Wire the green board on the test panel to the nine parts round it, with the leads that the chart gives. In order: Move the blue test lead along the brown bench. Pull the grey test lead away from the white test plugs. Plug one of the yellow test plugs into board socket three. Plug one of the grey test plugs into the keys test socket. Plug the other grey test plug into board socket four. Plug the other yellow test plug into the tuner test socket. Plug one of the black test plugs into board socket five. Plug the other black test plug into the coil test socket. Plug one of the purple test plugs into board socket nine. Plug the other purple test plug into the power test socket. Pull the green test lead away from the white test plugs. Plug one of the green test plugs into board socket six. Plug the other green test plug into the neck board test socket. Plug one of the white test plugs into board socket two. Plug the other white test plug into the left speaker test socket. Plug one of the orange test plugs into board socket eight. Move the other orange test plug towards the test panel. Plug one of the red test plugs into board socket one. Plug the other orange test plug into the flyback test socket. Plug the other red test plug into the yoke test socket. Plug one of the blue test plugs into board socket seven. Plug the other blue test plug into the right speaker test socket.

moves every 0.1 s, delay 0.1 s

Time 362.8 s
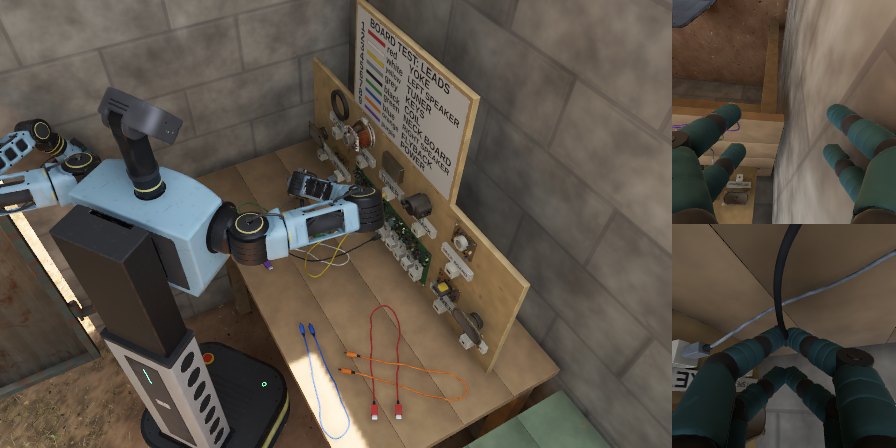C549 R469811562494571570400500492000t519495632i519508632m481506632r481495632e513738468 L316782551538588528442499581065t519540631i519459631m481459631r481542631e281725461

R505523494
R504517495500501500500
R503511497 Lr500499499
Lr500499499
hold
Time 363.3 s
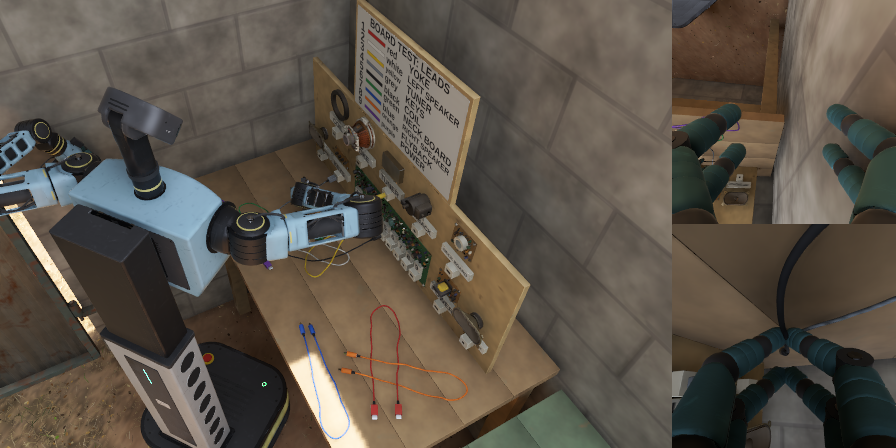C549 R471819560495571570400500493000t519495632i519508632m481506632r481495632e512743467 L316782551538588528442499581065t519540631i519459631m481459631r481541632e281725461

hold
hold
Ri500481490m500482490r500518490
Rt500506496i500489494m500491494r500509494
Rt500490498i500506498m500507498r500492498
Rt500480499i500517499m500518499r500480499
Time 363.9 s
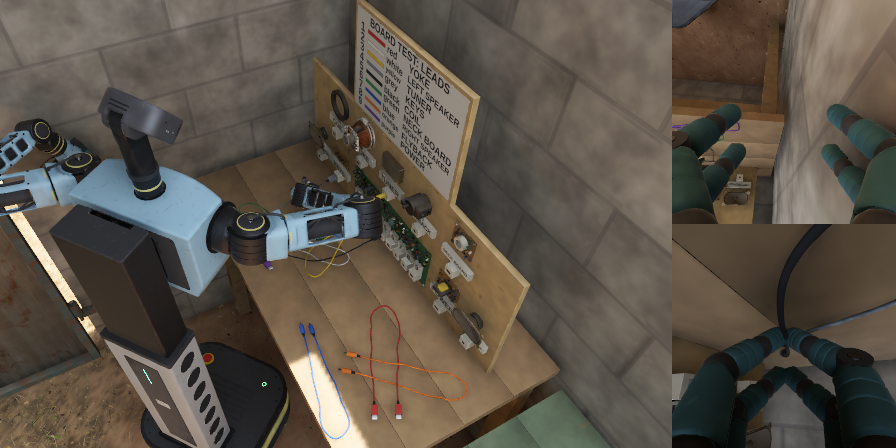C549 R471820560495571570400500493000t519495632i519508632m481506632r481495632e512743467 L316782551538588528442499581065t519540631i519459631m481459631r481541631e281725461

Rt500480499i500519500m500519500r500480500
Rt500486500
Rt500495500i500507500
Ri500502500 Lr500501500
hold
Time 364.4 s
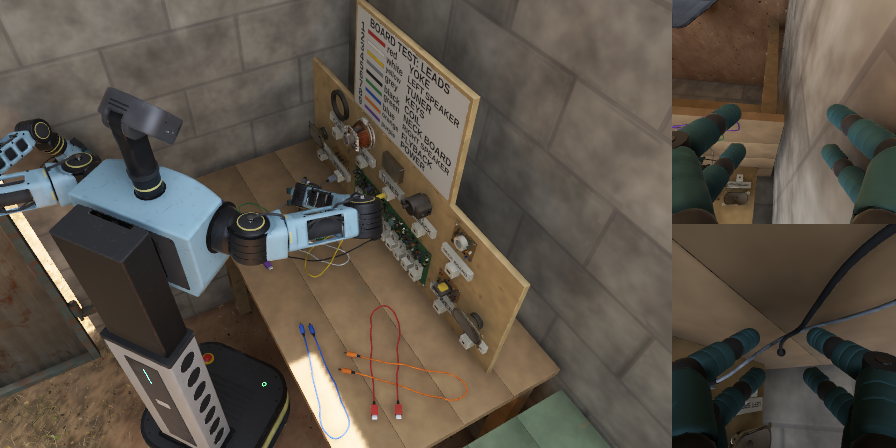C549 R471820560495571570400500493037t519474631i519526631m481525631r481475631e512743467 L316782551538588528442499581065t519540631i519459631m481459631r481541631e281725461

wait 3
R500499498 Lr500501500
R500497498
R500493499
R500488501499501500500
R499484503498501500500
R499481508494501499500 Lr500501499
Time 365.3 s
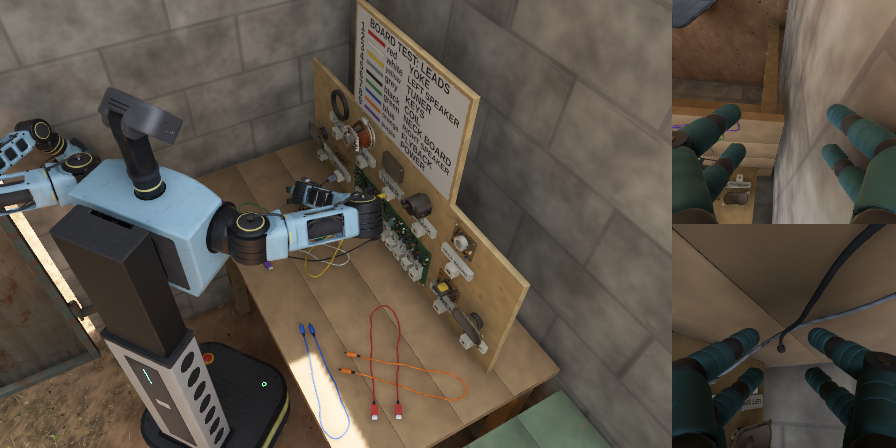C549 R471817560495571570400500493037t519474631i519526631m481526631r481474631e513742467 L316782551538588528442499581065t519540631i519459631m481459631r481541631e281725461

R498480513490501499500e492470523
R498482519485502499500
R497484524482503499500
R497486528479504499500 Lr500501500
R496487529478504499500
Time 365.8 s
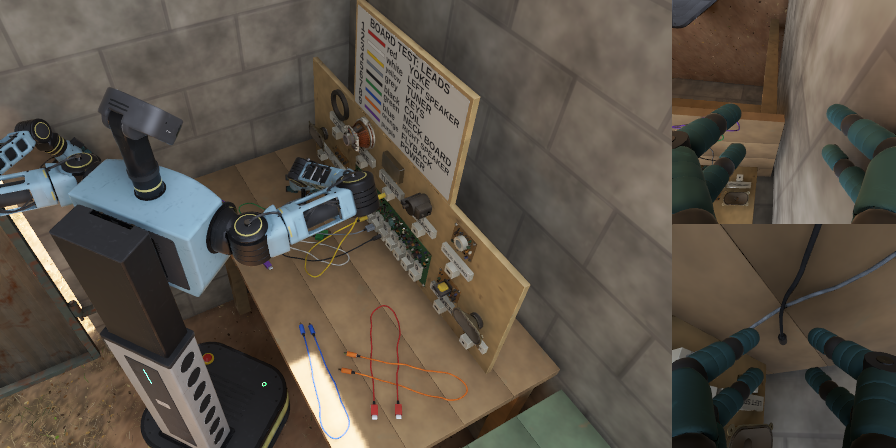C549 R470811566498582557400500496037t519474631i519526631m481526631r481474631e509732476 L316782551538588528442499581065t519540631i519459631m481459631r481541630e281725461

R495488527480503500500
R494490523482502500500
R495493516486502500500
R496495511490501500500
Lr500502501
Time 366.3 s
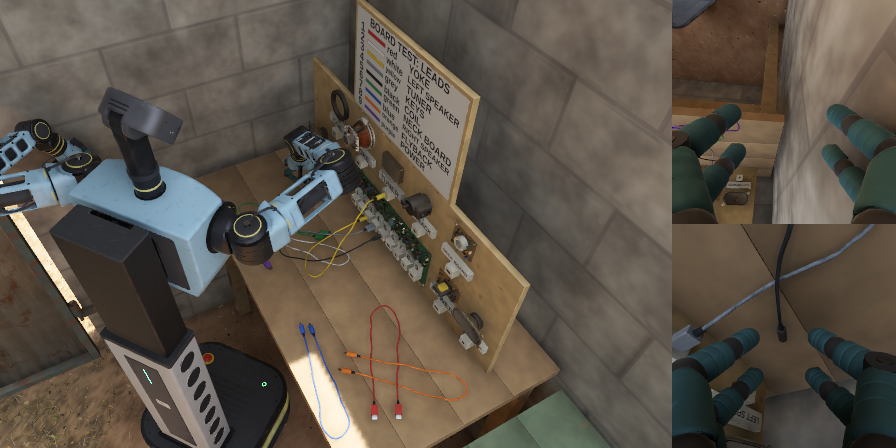C549 R469808576500594535400500500037t519474631i519526631m481526631r481474631e498728490 L316782551538588528442499581065t519540631i519459631m481459631r481541631e281725460

hold
hold
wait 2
R501502501502500500500t500505500i500495500m500495500r500505500
R501504503504500500500 Lr500499499
R502509507508499500500t500505500i500495500r500505500
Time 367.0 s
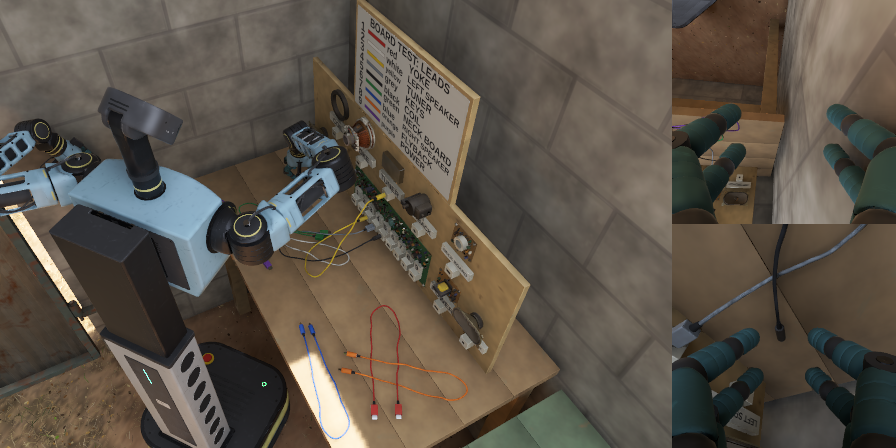C549 R469808577500595533400500500035t519475631i519526631m481525631r481475631e495729493 L316782551538588528442499581065t519540631i519459631m481459631r481543632e281725460

R502513511512498501500t500501500i500498500m500499500r500502500
R503518516516497501500t500507498i500489497m500489497r500511497
R503521519519496501500t500502500i500498500m500498500r500502500e501513499
R503523519520496501500t500507498i500490497m500490497r500510497e501516498
R502523517518496501500t500499501i500503501m500503501r500497501e499519500
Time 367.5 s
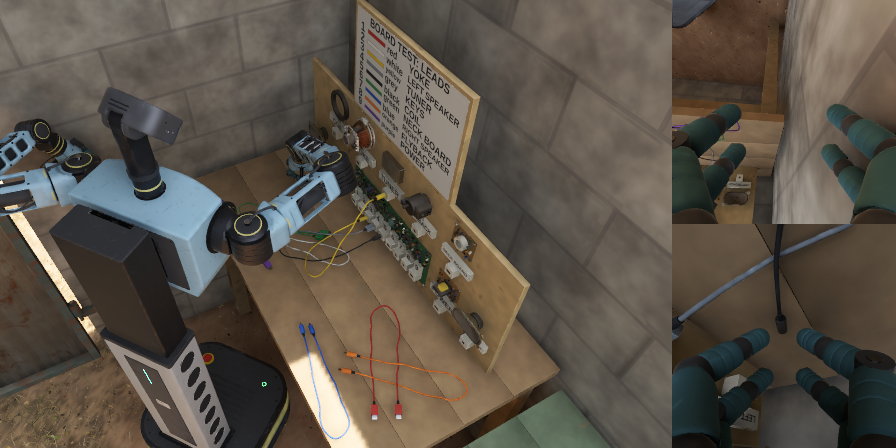C549 R469813582499589547400500497018t519482630i519516630m481517630r481484630e496732492 L316782551538588528442499581065t519540631i519459631m481459631r481540631e281725460

R501522512514497501500e498521501
R501520510510498501500e496519502
R500517507m500502501e495515502
R500514504t500499500e495511502
R500510502e495507503
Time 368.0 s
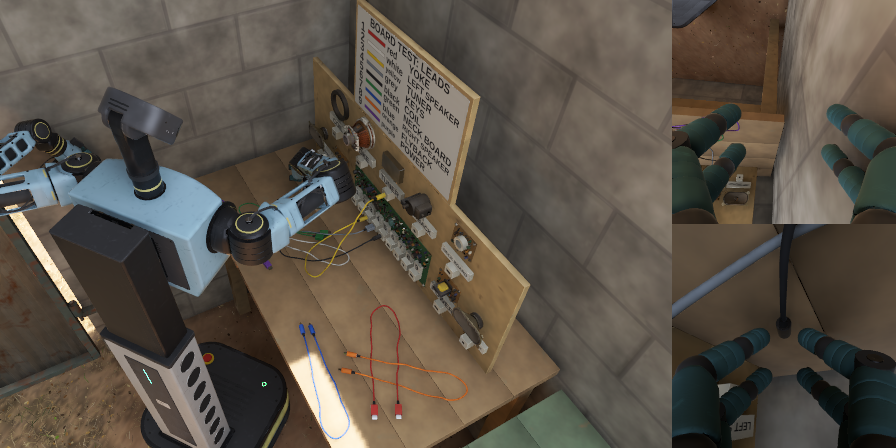C549 R470821588496579561400500494021t519482631i519519631m481519631r481482631e495739492 L316782551538588528442499581065t519540631i519459631m481459631r481541631e281725460

R500507501 Lr500502500
hold
hold
hold
hold
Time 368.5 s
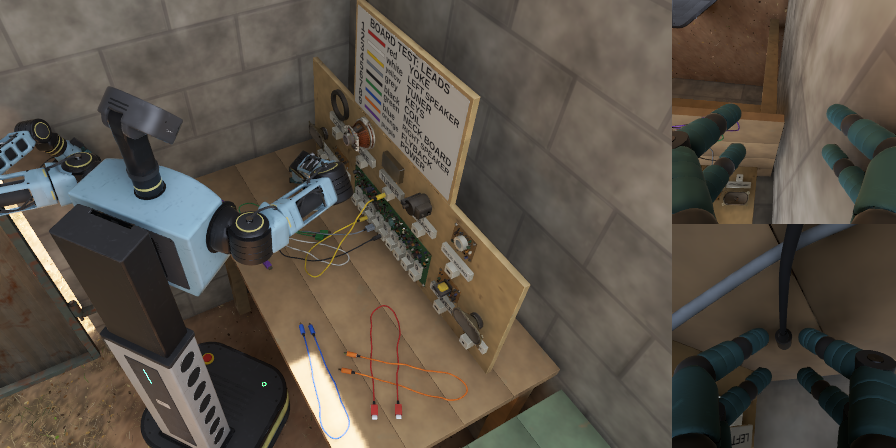C549 R470824589495578562400499493022t519481631i519519631m481519631r481481631e494741493 L316782551538588528442499581065t519540631i519459631m481459631r481541631e281725460

R501500499504500500500t500504500i500496500m500495500r500504500
R501500499508500500500
Rt500504500i500496500r500505500
Rt500505500i500496500m500495500r500505500
Ri500496500m500495500r500504500
Rt500505500i500496500r500505500
